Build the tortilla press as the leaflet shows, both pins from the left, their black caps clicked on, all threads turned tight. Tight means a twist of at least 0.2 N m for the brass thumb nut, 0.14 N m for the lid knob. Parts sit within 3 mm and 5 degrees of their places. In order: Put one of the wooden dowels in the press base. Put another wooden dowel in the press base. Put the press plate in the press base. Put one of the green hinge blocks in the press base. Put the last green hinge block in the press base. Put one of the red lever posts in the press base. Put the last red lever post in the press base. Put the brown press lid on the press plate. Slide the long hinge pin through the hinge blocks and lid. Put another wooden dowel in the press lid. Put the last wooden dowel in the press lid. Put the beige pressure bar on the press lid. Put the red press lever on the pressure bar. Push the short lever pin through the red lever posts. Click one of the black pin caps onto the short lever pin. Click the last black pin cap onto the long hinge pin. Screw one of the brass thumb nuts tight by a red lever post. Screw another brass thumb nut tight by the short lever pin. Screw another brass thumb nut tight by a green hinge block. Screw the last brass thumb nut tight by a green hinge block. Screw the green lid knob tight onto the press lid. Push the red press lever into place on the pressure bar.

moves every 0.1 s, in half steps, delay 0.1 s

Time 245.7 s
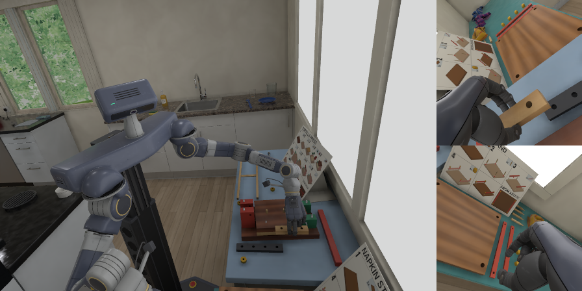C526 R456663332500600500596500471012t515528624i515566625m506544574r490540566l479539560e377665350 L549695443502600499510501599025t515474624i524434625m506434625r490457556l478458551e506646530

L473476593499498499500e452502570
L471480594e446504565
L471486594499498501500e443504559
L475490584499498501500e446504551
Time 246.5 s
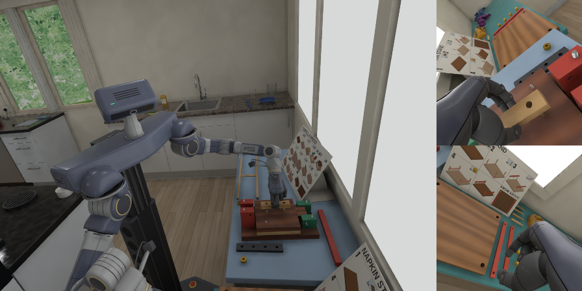C526 R456663332500600500596500471012t515528624i515566625m506544574r490540566l479539560e377665350 L540692473503600497508503600025t515474624i524434625m506434625r490457556l478458551e487649550

L500506500e501502499
Le501500499
hold
hold
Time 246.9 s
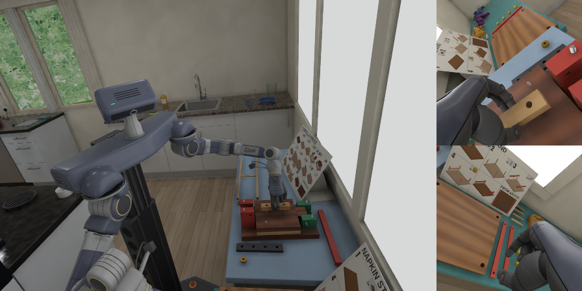C526 R456663332500600500596500471012t515528624i515566625m506544574r490540566l479539560e377665350 L541694474503600498508502600025t515474624i524434625m506434625r490457556l478458551e486650550

L499502501497498500500
L499506501
L499510501
L497510500
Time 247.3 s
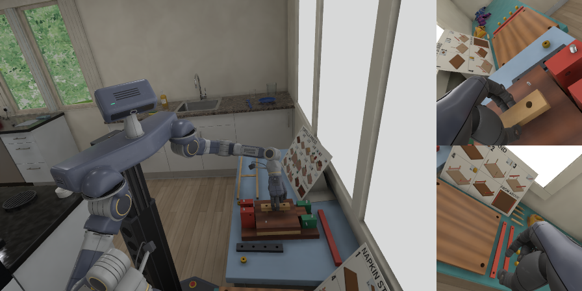C526 R456663332500600500596500471012t515528624i515566625m506544574r490540566l479539560e377665350 L541695474502600496507504600025t515474624i524434625m506434625r490457556l478458551e486651550

L499506499
L499502499
L500500500499498499500
L500500503499496499500
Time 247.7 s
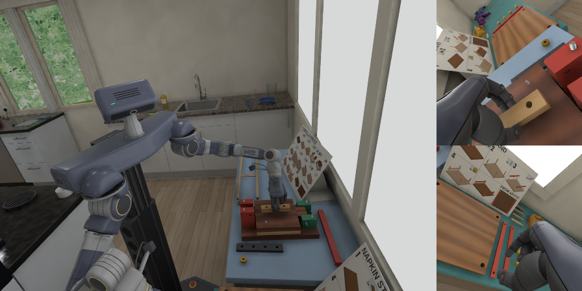C526 R456663332500600500596500471012t515528624i515566625m506544574r490540566l479539560e377665350 L541697473503600496506504600025t515474624i524434625m506434625r490457556l478458551e485652550

L499500504500498500500
L496500504500502500500
L494500503500506500500
L494500500500506500500
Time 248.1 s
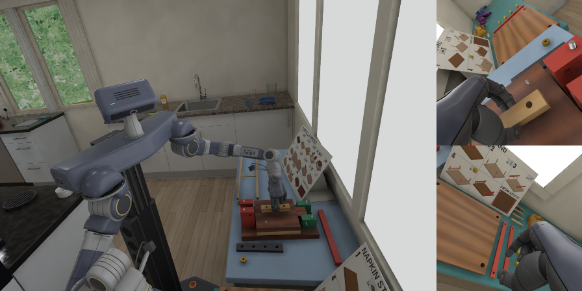C526 R456663332500600500596500471012t515528624i515566625m506544574r490540566l479539560e377665350 L540697474503600496507504600025t515474624i524434625m506434625r490457556l478458551e485652550

L497502497500500500500
L500506500
L500506500500498500500
hold
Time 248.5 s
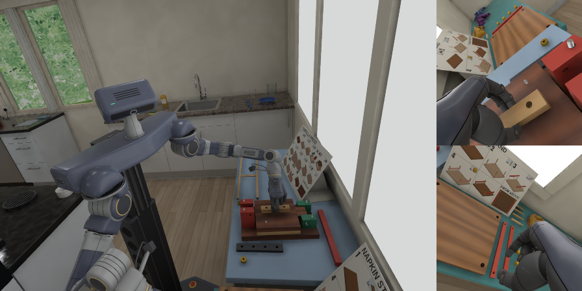C526 R456663332500600500596500471012t515528624i515566625m506544574r490540566l479539560e377665350 L540698474503600496507504600025t515474624i524434625m506434625r490457556l478458551e485653549

hold
hold
hold
L499504501499498499500
L499510501
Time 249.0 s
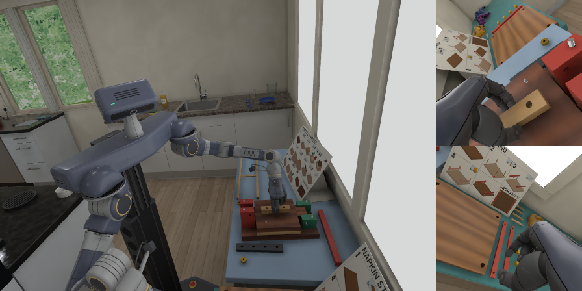C526 R456663332500600500596500471012t515528624i515566625m506544574r490540566l479539560e377665350 L541698473503600496507504600025t515474624i524434625m506434625r490457556l478458551e485653549

L497512503
L497510503t501486496i499507498m500508497
Lt500495499i500502499m500503499
Lt500501500i500499500m500499500
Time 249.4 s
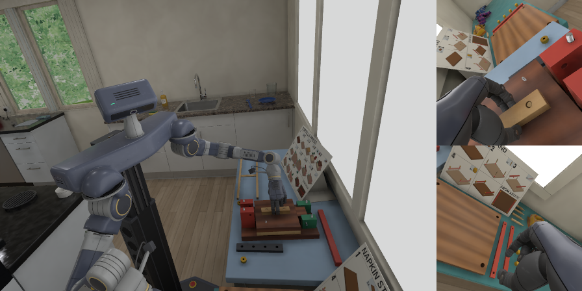C526 R456663332500600500596500471012t515528624i515566625m506544574r490540566l479539560e377665350 L541701474503600495506505600025t515474624i524434625m507434625r490457556l478458551e484654549

Lt500502500i500498500m500498500
Lt500503500i500497500m500497500
Lt500504500i500496500m500496500
Lt500506500i500494500m500493500r500502504l500502504
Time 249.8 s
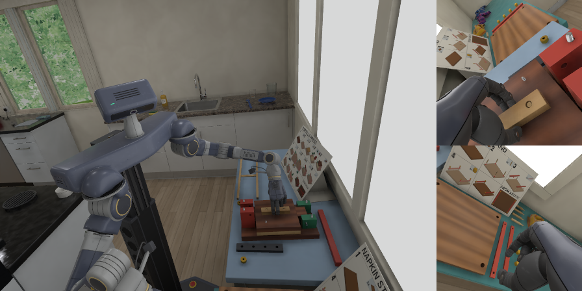C526 R456663332500600500596500471012t515528624i515566625m506544574r490540566l479539560e377665350 L541701474503600495506504600031t515477624i524431625m507431625r490457556l478458551e484655549

Ll500501503
Lt500503500i500497500r500502507l501502506
Lr500501504
L499496499r500500504l500500503
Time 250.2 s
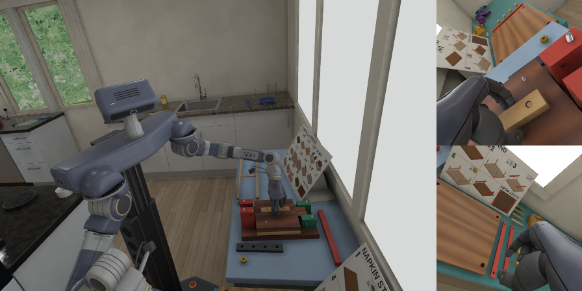C526 R456663332500600500596500471012t515528624i515566625m506544574r490540566l479539560e377665350 L541701474503600495506504600042t515482624i524425625m507425625r490459561l478460556e484655549

L497478500r500500502l500500502e507484507
L499460501r500500502l500500502
L499454501r500500502
L497458500
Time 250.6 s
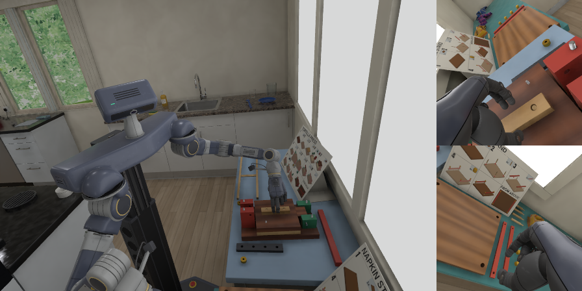C526 R456663332500600500596500471012t515528624i515566625m506544574r490540566l479539560e377665350 L541695474503600495506504600042t515482624i524425625m507425625r490459564l478461559e485652550

L499474501r500501501
hold
hold
hold
hold
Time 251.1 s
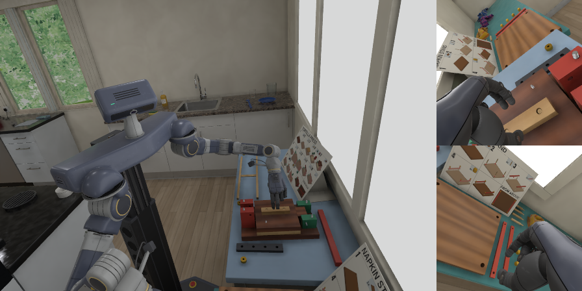C526 R456663332500600500596500471012t515528624i515566625m506544574r490540566l479539560e377665350 L541691474503600495506505600042t515482624i524425625m507425625r490460566l478461559e486650551

hold
L497500500
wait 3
Rt500499501i500502501m500500502
Rt500491502i500512502m500501510
Rt500477503i502525502m499512534
Rt500467500i506533499m497541547
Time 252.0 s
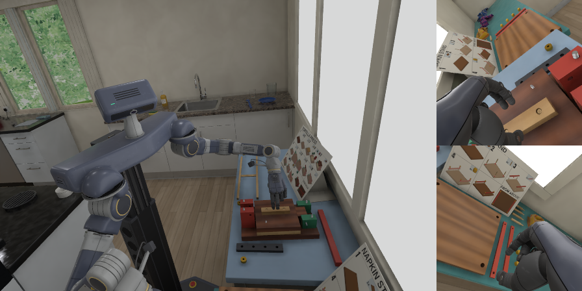C526 R456663332500600500596500471021t515523626i515573627m506544580r490540566l479539560e377665350 L540691474503600495506505600042t515482624i524425625m507425625r490460566l478461559e486650551

Rt500469496i505526497m498553539
Rt500481496i506516497m501543518
Rm502526502
Rm502514499
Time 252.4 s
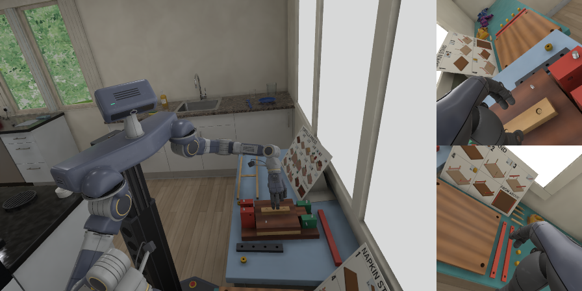C526 R456663332500600500596500471096t515488623i523604625m505598626r490540566l479539560e377665350 L540691474503600495506505600042t515482624i524425625m507425625r490460566l478461559e486650551

Rm501508499
R503506494500504500500t500508502i501492501m501490500 L499486501500498500500
R512518484501510501500t500511502i501488501m500488500 L499466504500494500500
R523532473504516504500t500514501m500488500 L496452513500480500500e489478520
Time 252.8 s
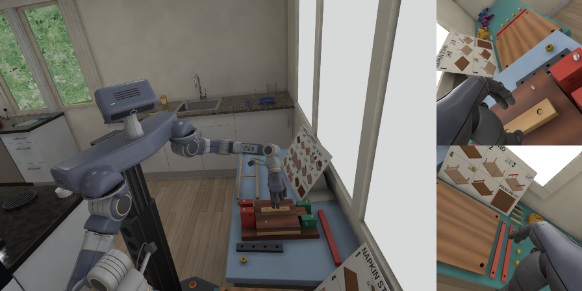C526 R457664331500600500595500469092t515492624i524599627m506599626r490540566l479539560e377665350 L541689474503600495505504600042t515482624i524425625m507425625r490460566l478461559e486650551

R532544461506522506500t500511500i500496498m500488500 L492450526501462501500e470478532
R537554455504528507500t500509500i500494499m500488500 L491452536500450503500e458480535
R540556452504530507500t500510500i500490500m500488500 L491454538500446503500
R540556452504530507500t500510500i500489500m500489500 L491454538502444504500
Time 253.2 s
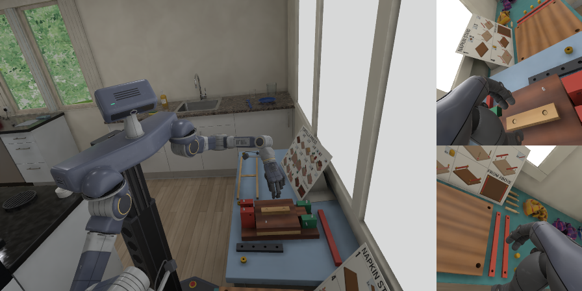C526 R465674323495600505588507453066t515506625i524589626m506584626r490540566l479539560e382666349 L540679480503600497475504597042t515482624i524425625m507424625r490460566l478461559e480645557

R540554452506528506500t500509500i500489500m500495500 L492454537502444504500
R533546460504524504500t500508500i500496500m500495500 L494454536502446504500
R523534470502518504500t500502500i500495500 L492454537500446503500e472468520
R514520483499512501500t500503500 L492460534501450501500e479464519
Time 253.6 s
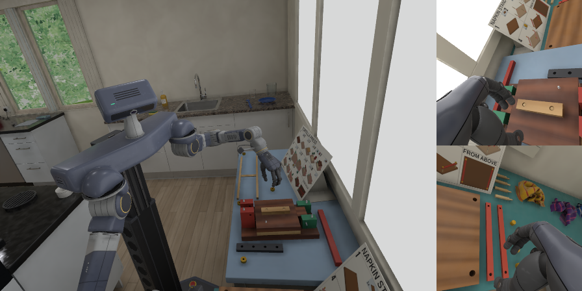C526 R472685313492599511577513438045t515517625i524578626m506576626r490540566l479539560e389666347 L538669488501600499438502579042t515482624i524425625m507424625r490460566l478461559e472640563

Rt500502499i500496499m500498499l500500499 L494468527501460501500
Rt500507499i500495499m500497499r500500497l500500497 L495478517500474503500
R497498500500500500500t500501500i500499500m500501500r499500500l500499500 L496490507
Rr500500501l500500501
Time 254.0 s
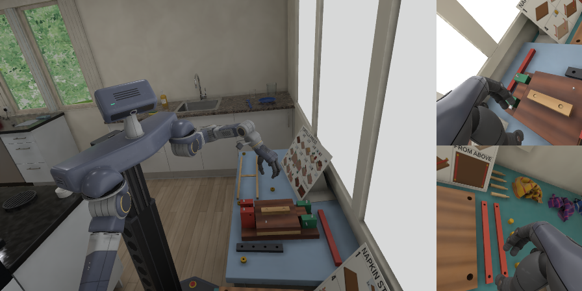C526 R474687312492599510575513435037t515521624i524572625m506572625r490540564l479539558e391666347 L537663493500600500420500560042t515482624i524425625m507424625r490460566l478461559e468635566

Rr500500502
Rt500499500i500501500
R499498501 B500500502
B500500508
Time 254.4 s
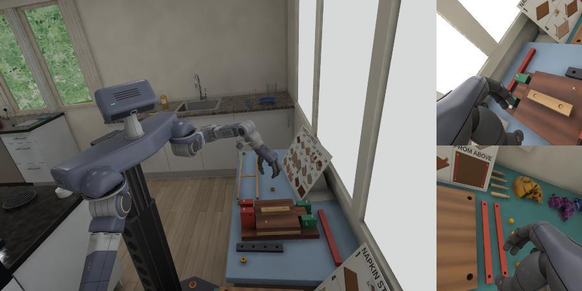C526 R474687312492599511575513435040t515519625i524574625m506575625r490540566l479539560e392666347 L537663493500600500420500560042t515482624i524425625m507424625r490460566l478461559e468634566

B500500518
B500500528
B500500537
B500500545
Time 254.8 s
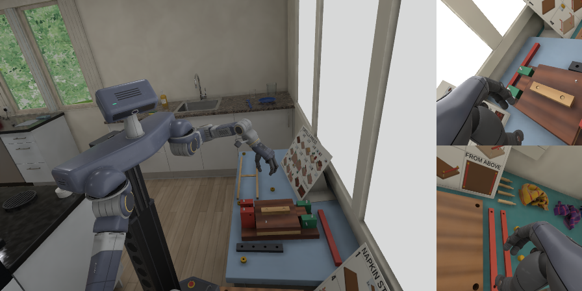C526 R483687316491599510579513440040t515519625i524574625m506575625r490540566l479539560e397666346 L535663501500600500417500555042t515482624i524425625m507424625r490460566l478461559e463634569

B500501553
B500501560
B501500566
B501500571
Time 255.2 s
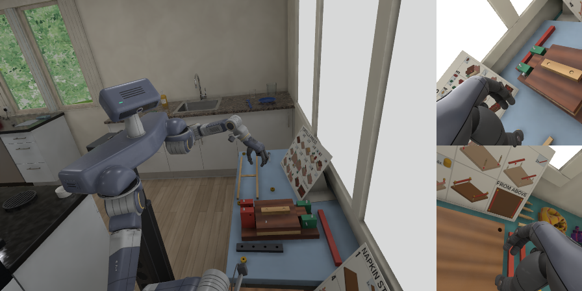C526 R509687335489599508589513456040t515519625i524574625m506575625r490540566l479539560e421666347 L525663526500600500407500538042t515482624i524425625m507424625r490460566l478461559e439634579

B500501575
B500501578
B500500580
B500500581
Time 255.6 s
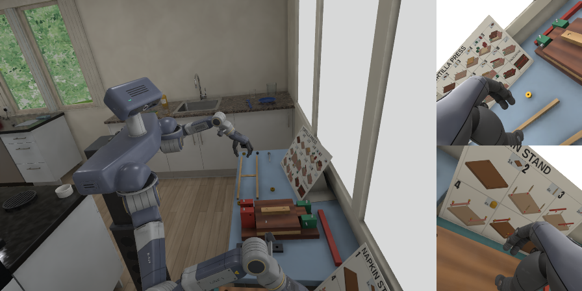C526 R533687359488599506596513475040t515519625i524574625m506575625r490540566l479539560e440666352 L509663549500600500402500518042t515482624i524425625m507424625r490460566l478461559e418634583

B500501580
B500501578
B500501575
B500500571
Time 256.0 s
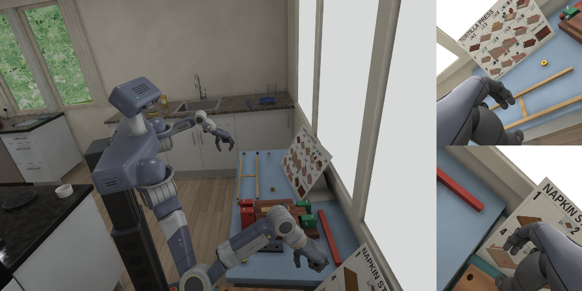C526 R553687393487599503599513499040t515519625i524574625m506575625r490540566l479539560e465666364 L484663572500600500400500494042t515482624i524425625m507424625r490460566l478461559e387634583

B501500566
B501500560
B500501553
B500501545
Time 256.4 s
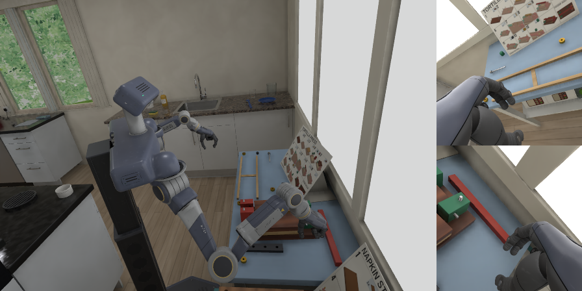C526 R563687423486599500597513518040t515519625i524574625m506575625r490540566l479539560e483666378 L461663585500600500403500475042t515482624i524425625m507424625r490460566l478461559e363634577

B500500537
B500500528
B500500518
B500500508
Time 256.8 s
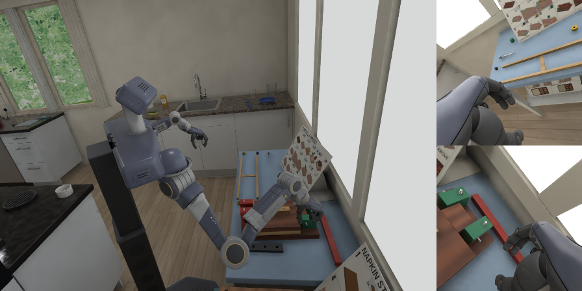C526 R566687440487599499595513528040t515519625i524574625m506575625r490540566l479539560e492666388 L447663590500600500406500465042t515482624i524425625m507424625r490460566l478461559e349634571

hold
L499498499
hold
hold
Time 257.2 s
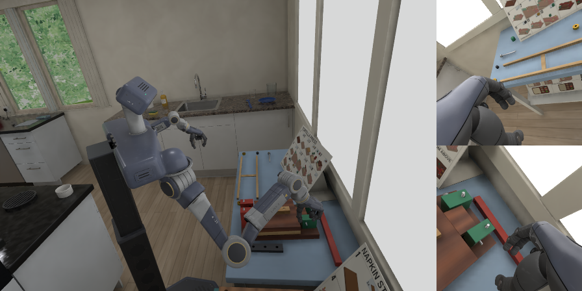C526 R566687441487599499595513529040t515519625i524574625m506575625r490540566l479539560e493666389 L447663590500600500407500464042t515482624i524425625m507424625r490460566l478461559e348634571

R516510504499508501500
R536524509499516504500
R554538516499522507500
R568548518497528509500
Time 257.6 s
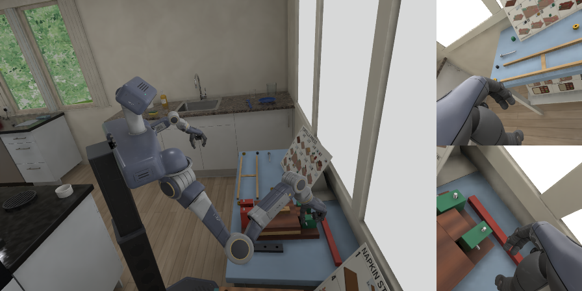C526 R572691442484599499596516521040t515519625i524574625m506575625r490540566l479539560e496665392 L446663591500600500407500464042t515482624i524425625m507424625r490460566l478461559e348634571

R577552521496532510500
R576552522497532509500
R566550518497530506500
R553546514497524506500
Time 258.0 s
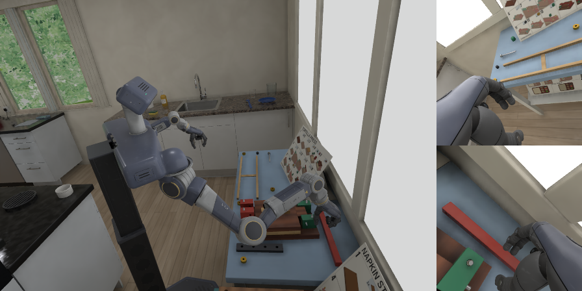C526 R588702447476597502597524498040t515519625i524574625m506575625r490540566l479539560e507659403 L447663591500600500407500464042t515482624i524425625m507424625r490460566l478461559e348634571

R531540508499514501500
R511536503500506500500
R501522499
hold
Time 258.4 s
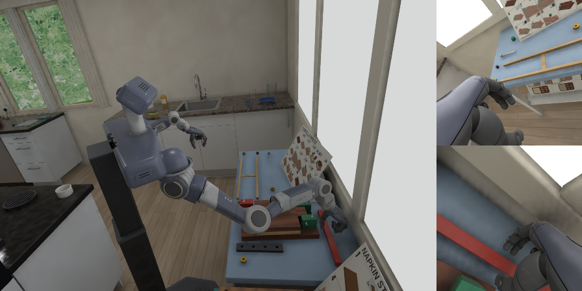C526 R594711448473596503596527489040t515519625i524574625m506575625r490540566l479539560e512656412 L447663591500600500407500464042t515482624i524425625m507424625r490460566l478461559e348634571

hold
hold
R499514499e501498499
R497530497499500499500t500505500i500496500m500496500
R498534496t500506500i500495500m500495500
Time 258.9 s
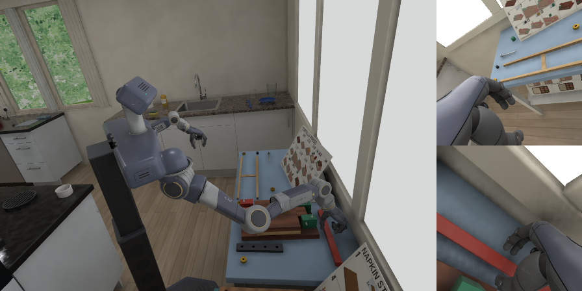C526 R594712449474597503596526489040t515519625i524574625m506575625r490540566l479539560e512656412 L446663591500600500407500464042t515482624i524425625m507424625r490460566l478461559e348634571

R499530499i500495500m500495500
R499516499501500499500t500505500i500495500m500495500
Rt500504500i500495500m500495500
Rt500504500i500495500m500495500
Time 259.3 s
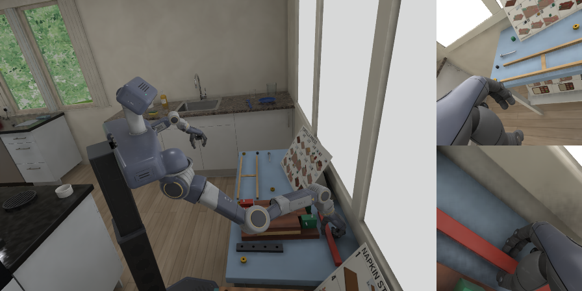C526 R594719448475597503596525489027t515526625i524568625m506568625r490540566l479539560e511657413 L447663591500600500407500464042t515482624i524425625m507424625r490460566l478461559e348634571

Rt500500499i500495500m500495500
R499500499t500499500i500499500m500495500
Rt501512497i499495498m500496498r500500499l500500499
Rt502526492i498491497m500492496r500500497l500500497
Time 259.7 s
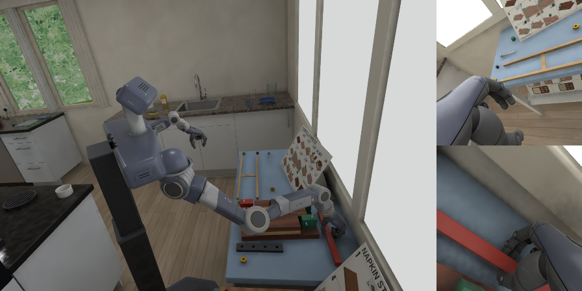C526 R594719448475597503596525489024t515525625i524564626m506563626r490540566l479539560e511658413 L446663591500600500407500464042t515482624i524425625m507424625r490460566l478461559e348634571

Rt504534487i498486495m499489494l501500497
R499490499t503531488m499487494r500500497
R499482499i498484495m499486494r500500497l501501498
R499476499l500500498
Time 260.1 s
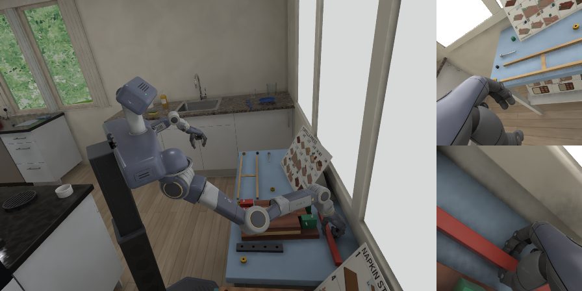C526 R594718448475597503596525489019t515530624i524564625m506564625r490540563l479539557e511657413 L446663591500600500407500464042t515482624i524425625m507424625r490460566l478461559e348634571

R497476497r500500497l500500498
R499476499i497484494r500500497l500500498
R497478500
R497478500t504528489r500501497l500501498
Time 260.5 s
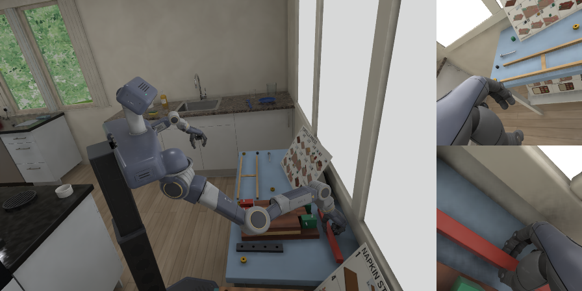C526 R594714448475597503596525489019t515530624i524564626m506564625r490540560l479540554e511657412 L447663591500600500407500464042t515482624i524425625m507424625r490460566l478461559e348634571

R499480499
R499486499
Rr499501499l500501499
hold
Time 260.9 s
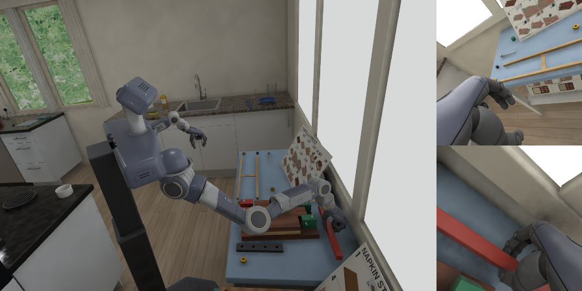C526 R594710448475597503596525489019t515530624i523564625m506564625r491541557l479541552e512656411 L447663591500600500407500464042t515482624i524425625m507424625r490460566l478461559e348634571

hold
R499474499t503528489r500501499l500501499
R499446499
R494420500500498500500
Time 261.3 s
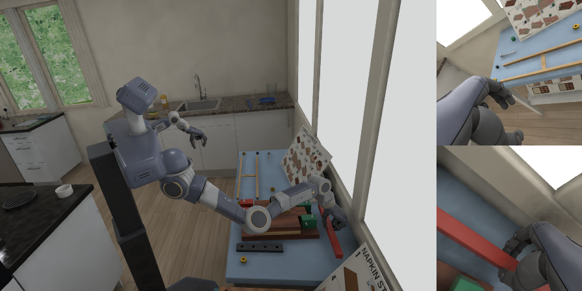C526 R594706448475597503596525489019t515530624i523564625m506564625r490542556l478542551e512655411 L447663591500600500407500464042t515482624i524425625m507424625r490460566l478461559e348634571

R489408503500492500500e514468486
R478418512500480500500
R465442516500468500500
R459468519503464500500
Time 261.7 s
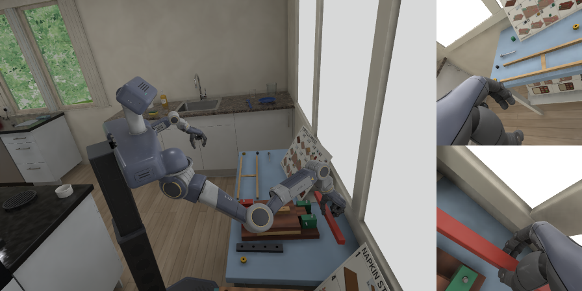C526 R590689450475597500597525499019t515530624i523564625m506564625r490542556l478542551e514650408 L446663591500600500407500464042t515482624i524425625m507424625r490460566l478461559e348634571

R459484519503462500500
R459490519503462500500
R459492519501462499500
R459494519501462499500
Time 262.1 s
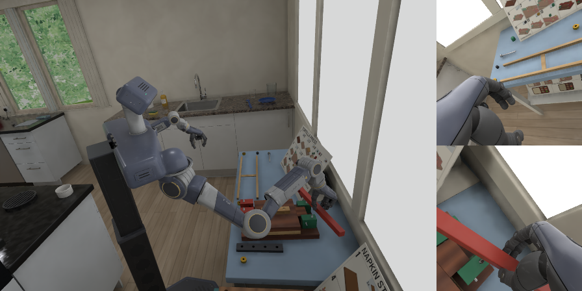C526 R581686455477597494592524531019t515530624i523564625m506564625r490542556l478542551e510654403 L447663591500600500407500464042t515482624i524425625m507424625r490460566l478461559e348634571

R460492522503462500500e493504487
R458492521503464500500
R459492519501464499500
R459492519501462499500
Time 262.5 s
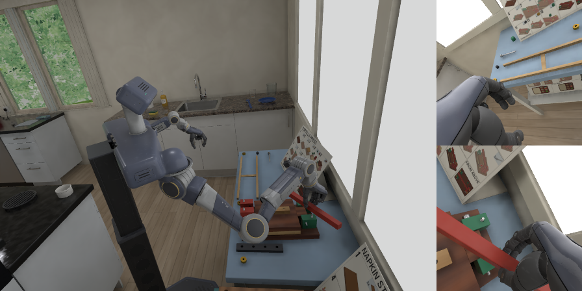C526 R573684459480597490582522553019t515530624i523564625m506564625r490542556l478542551e509655401 L447663591500600500407500464042t515482624i524425625m507424625r490460566l478461559e348634571

R459490519503462500500
R459492519503462500500
R459492519501462499500
R458492521501462499500
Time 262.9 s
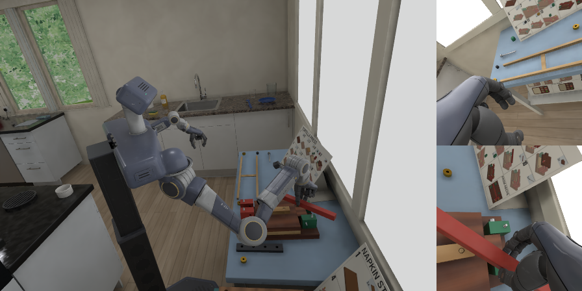C526 R565683464485598486564521574019t515530624i523564625m506564625r490542556l478542551e507657400 L447663591500600500407500464042t515482624i524425625m507424625r490460566l478461559e348634571

R457492519503464500500
R458492518503464500500
R459492519501462499500e503496500
R459492519501462499500
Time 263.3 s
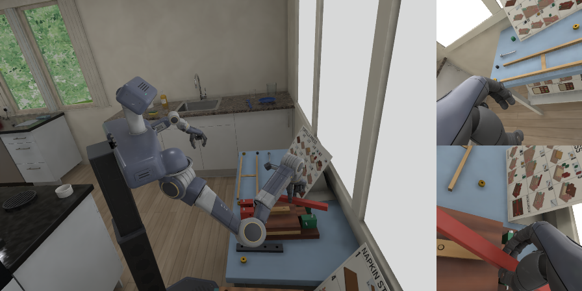C526 R557682468490598483541519589019t515530624i523564625m506564625r490542556l478542551e506658401 L446663591500600500407500464042t515482624i524425625m507424625r490460566l478461559e348634571

R461492518501462499500
R458494518503462500500
R461498518501466501500
R473514511500478500500
